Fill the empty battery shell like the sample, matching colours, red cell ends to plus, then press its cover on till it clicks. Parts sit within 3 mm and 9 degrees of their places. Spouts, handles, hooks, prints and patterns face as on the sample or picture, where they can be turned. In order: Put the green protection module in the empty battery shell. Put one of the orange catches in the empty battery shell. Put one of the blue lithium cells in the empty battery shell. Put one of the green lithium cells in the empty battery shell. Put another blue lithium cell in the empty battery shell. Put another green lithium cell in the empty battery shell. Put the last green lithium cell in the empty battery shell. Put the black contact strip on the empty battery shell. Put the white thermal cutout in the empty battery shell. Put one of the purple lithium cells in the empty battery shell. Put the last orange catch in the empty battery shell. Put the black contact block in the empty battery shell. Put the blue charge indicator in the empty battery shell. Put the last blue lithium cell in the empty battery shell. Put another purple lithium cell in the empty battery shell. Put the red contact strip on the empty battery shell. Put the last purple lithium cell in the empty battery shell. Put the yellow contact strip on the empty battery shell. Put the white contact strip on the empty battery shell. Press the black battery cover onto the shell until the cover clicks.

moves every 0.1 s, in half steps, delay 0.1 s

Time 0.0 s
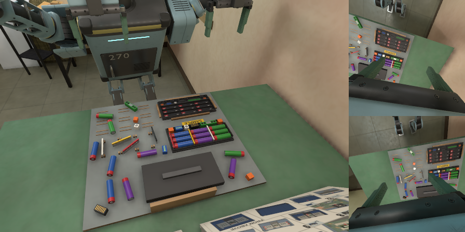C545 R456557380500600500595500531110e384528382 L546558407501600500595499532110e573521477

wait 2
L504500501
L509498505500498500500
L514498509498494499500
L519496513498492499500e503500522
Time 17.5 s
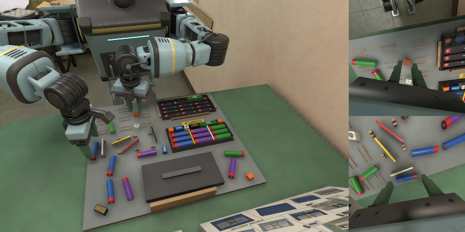C545 R441624340499600500510500400075e373553372 L468627386500600500599500486026e541573412

L500516500
L502510501
hold
L500502500
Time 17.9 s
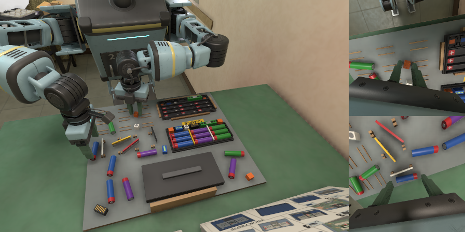C545 R441624340499600500510500400075e373553372 L469630386500600500599500486026e541574412

L500500500501500498488
L500500500
hold
hold
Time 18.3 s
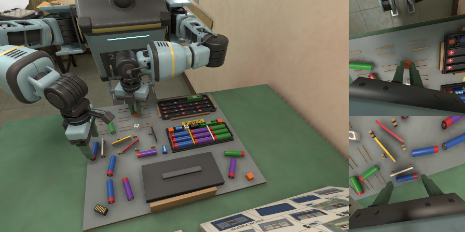C545 R441624340499600500510500400075e373553372 L469630386501600500599499486015e541574412

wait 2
L500494500
L500484500500502500500
L504468501499504502500
L515456505500506500500
L541458516500518500500
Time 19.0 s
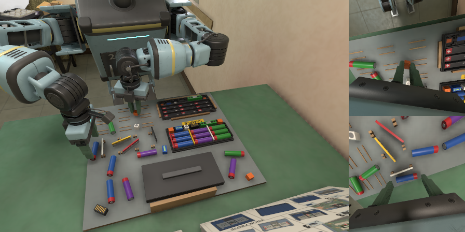C545 R441624340499600500510500400075e373553372 L469627386500600500599500484015e541572412

L570470529500532500500
L602484540500546500500
L625494548502556501500e614500574
L634500553502562501500
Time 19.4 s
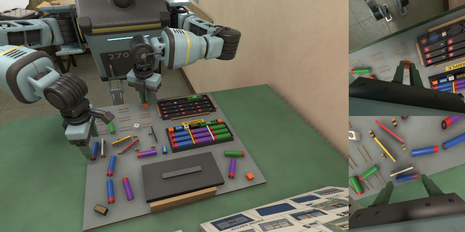C545 R441624340499600500510500400075e373553372 L483620391500600499593500463015e555570419

L635500556500564500500
L636500554500564500500
L636502554501562498500e589508627
L632504553501560498500e571504629
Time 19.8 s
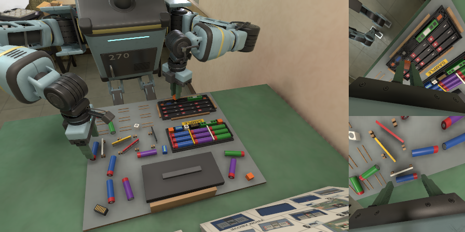C545 R441623340499600500510500400075e372554372 L512620403499600499567500425015e579572441

L623508549501556498500
L597514538501544498500
L565518527503532499500
L534512512500518500500
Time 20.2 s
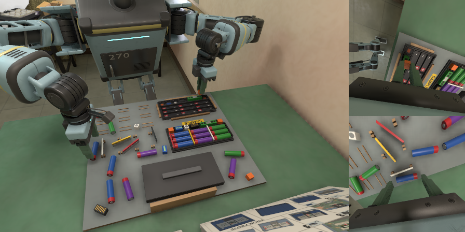C545 R441623340499600500510500400075e373554372 L537621413500600499533499406015e591574468

L514504503
hold
L500500500
hold
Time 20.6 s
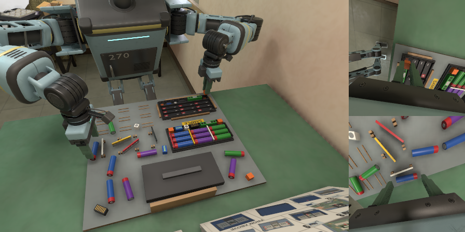C545 R441624340499600500510500400075e372554372 L542623415500600499525499403015e593575473

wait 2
R496506501 L498510499503502499500
R493512502 L498520499
R494520500 L500524500
R497522501 L500522500
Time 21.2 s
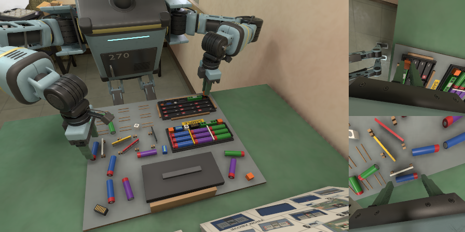C545 R440625340499600500510500400075e372554372 L541625414500600500524500403015e592576472

R499520502 L500518500
R502516501 L501512498
R502510501 L500508500
R500506500 L500506500
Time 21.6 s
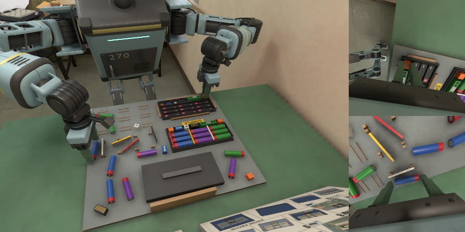C545 R440629340499600500510500400075e372556372 L541629414500600500525500403015e592578472

hold
hold
hold
R501500498500500500487 L500502500500500500504
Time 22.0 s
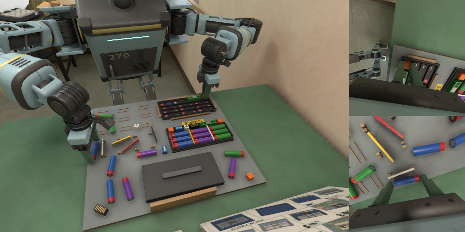C545 R439630340499600500510500400075e372557371 L541629414500600500525500403015e592578472

hold
hold
hold
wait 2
R502494501 L500492500
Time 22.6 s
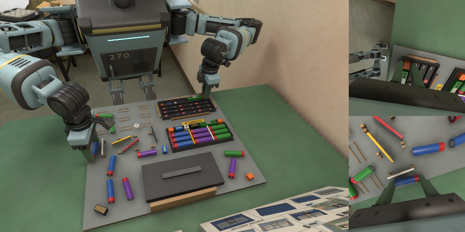C545 R440630340499600500510500400064e372557371 L541630414500600500525500403019e592578472

R501484503 L501484498500498500500
R505466504500502500500 L503468486500492500500
R511456510500508500500 L507456468500484500540
R534458529500524500500e522468504 L514462437500470500540e490480456
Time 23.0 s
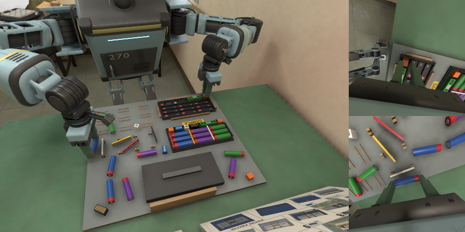C545 R440625341500600500509500400064e372555372 L542625412500600500529500404021e592577471

R561470549500540500500e544466503 L520474407500456500540e481484440
R588484569499556502500e568468499 L525488388500446500533e474490423
R605496586499568502500e589472500 L527496376500438500500e465496418
R615500594500574500500e602472506 L526500371498436499500e456496415
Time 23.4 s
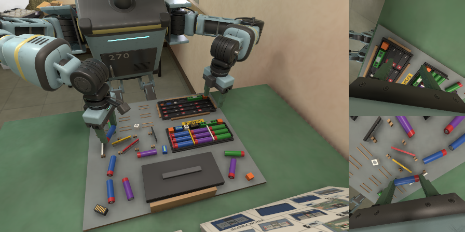C545 R455619353499600500476499403064e381549372 L546620392500600501559501419075e588574459

R615502596501576498500e608474513 L526502371498436499500e450496413
R612500592500574500500e610478520 L527500376498438499500
R607498588500572500500e609480528 L525500381498442499500
R595502578501564498500e599482533 L522504395498448499500
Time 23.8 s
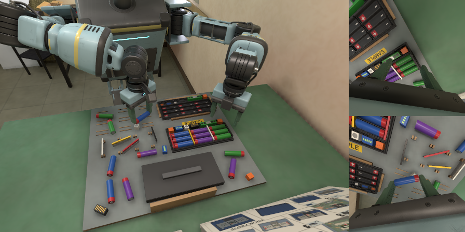C545 R480619372499600499429499430064e404543375 L552620365500600501589501454075e578573440

R579506566501554498500e584490532 L519508411499456497500
R570508559500548500500 L518510419499460497500
R562510552500542500500 L515516427498466499500
R553514542501534498500 L513522439498472499500
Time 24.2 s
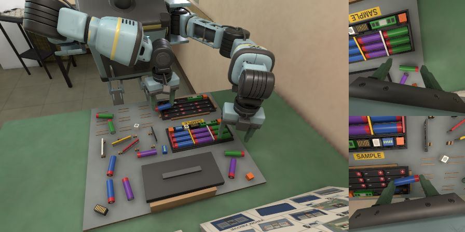C545 R497621387499600500407499463064e423541382 L556621346500600501599500485075e562572424

R533510526501522498500 L509518463499482497500
R513506511500510500500 L503510484499492497500
hold
hold
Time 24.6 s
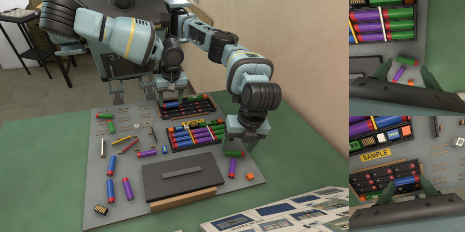C545 R503623391499600500403499476064e431541386 L557624340500600500600500496075e550573416

hold
hold
hold
R501504496 L501506498
R500508494 L501512498
